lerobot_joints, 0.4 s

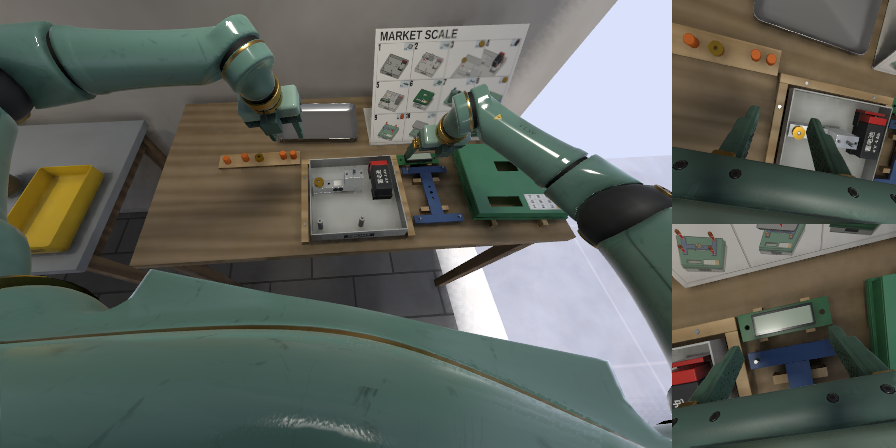R joints 70 24 -73 66 -146 78 5, 639 -159 75, 36 9 -93, 27 -96 0, 96. L joints 94 48 -96 110 -137 88 55, 518 205 191, 34 -3 -94, 22 -97 11, 54. Torso joints 351. Base. Camera 123 12 566, 44 8 -90, 19 -98 0
{"right_j1.pos": 69.6, "right_j2.pos": 23.7, "right_j3.pos": -72.8, "right_j4.pos": 66.4, "right_j5.pos": -146.4, "right_j6.pos": 77.8, "right_j7.pos": 5.0, "right_grip.pos": 87, "left_j1.pos": 94.5, "left_j2.pos": 47.6, "left_j3.pos": -95.8, "left_j4.pos": 110.4, "left_j5.pos": -137.1, "left_j6.pos": 87.6, "left_j7.pos": 54.9, "left_grip.pos": 49, "t1.pos": 350.6, "forward.pos": 0.0, "left.pos": 0.0, "turn_left.pos": 0.0}

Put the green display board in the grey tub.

{"right_j1.pos": 68.7, "right_j2.pos": 21.1, "right_j3.pos": -72.4, "right_j4.pos": 61.1, "right_j5.pos": -146.0, "right_j6.pos": 75.1, "right_j7.pos": 4.2, "right_grip.pos": 87, "left_j1.pos": 94.5, "left_j2.pos": 47.5, "left_j3.pos": -95.8, "left_j4.pos": 110.4, "left_j5.pos": -137.1, "left_j6.pos": 87.6, "left_j7.pos": 54.9, "left_grip.pos": 49, "t1.pos": 350.5, "forward.pos": 0.0, "left.pos": 0.0, "turn_left.pos": 0.0}
